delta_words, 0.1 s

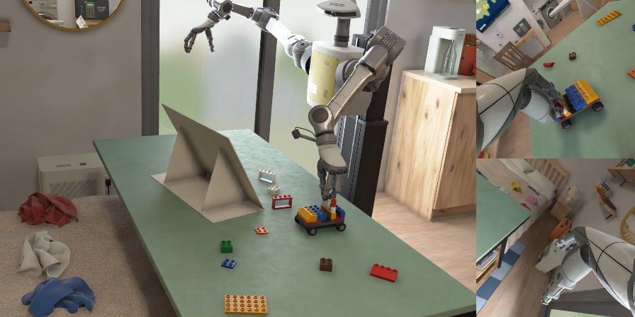R -154 417 2598, 0 100 0, -93 0 -36, 104, tips 9 -10 133, 25 112 135, 6 113 135, -11 113 131. L 303 652 1509, -1 100 -1, -36 0 93, 6, tips 16 -37 134, 26 -58 135, 8 -60 135, -11 -46 60. Base. Camera 749, 2 34 94, 100 -6 0

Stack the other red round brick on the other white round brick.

R near 1t500500500i500500500m500500500r500500500 L right 1 down 4 tipaway 0 close 6t500500499i499500500m500501500r500500500 B500500500
